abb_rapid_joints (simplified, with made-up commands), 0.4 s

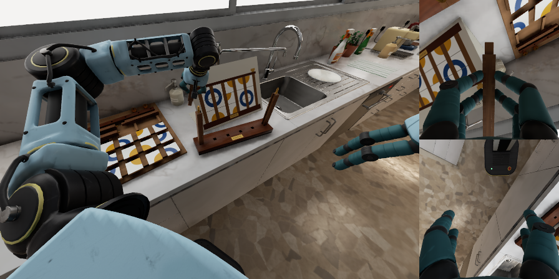R joints -37 136 68 110 -50 95 150, 380 -157 1243, 0 0 -100, 0 100 0, 112, tips 19 -66 131, 19 66 131, -19 66 131, -19 -66 131. L joints 119 59 -109 104 67 -97 -20, 539 380 1176, 35 51 -78, -55 79 27, 13, tips 19 14 130, 19 -15 130, -19 -13 130, -19 13 130. Torso joints 769. Base. Head 32 49. Camera 120 42 1467, 56 34 -75, 52 -85 0
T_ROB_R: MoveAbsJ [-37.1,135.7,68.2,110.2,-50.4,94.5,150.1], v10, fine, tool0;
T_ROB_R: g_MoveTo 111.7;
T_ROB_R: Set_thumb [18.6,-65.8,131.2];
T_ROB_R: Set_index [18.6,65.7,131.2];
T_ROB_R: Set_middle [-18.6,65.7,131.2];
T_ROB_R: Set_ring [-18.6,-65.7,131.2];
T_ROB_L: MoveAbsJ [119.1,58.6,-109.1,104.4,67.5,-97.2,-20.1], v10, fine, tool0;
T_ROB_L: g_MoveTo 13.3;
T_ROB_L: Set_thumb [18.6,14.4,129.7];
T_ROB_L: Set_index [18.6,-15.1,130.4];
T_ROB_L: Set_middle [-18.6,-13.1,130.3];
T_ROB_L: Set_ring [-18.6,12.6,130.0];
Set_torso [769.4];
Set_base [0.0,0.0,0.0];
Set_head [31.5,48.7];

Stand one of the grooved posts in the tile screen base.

T_ROB_R: MoveAbsJ [-37.0,135.6,68.3,110.3,-50.3,94.5,150.2], v10, fine, tool0;
T_ROB_L: MoveAbsJ [107.5,29.4,-113.1,95.3,52.9,-101.2,14.4], v300, fine, tool0;
T_ROB_L: g_MoveTo 0.3;
T_ROB_L: Set_thumb [18.6,-10.4,115.7];
T_ROB_L: Set_index [18.6,23.3,104.0];
T_ROB_L: Set_middle [-18.6,23.6,104.1];
T_ROB_L: Set_ring [-18.6,-22.5,106.0];
Set_base [0.0,0.1,0.0];
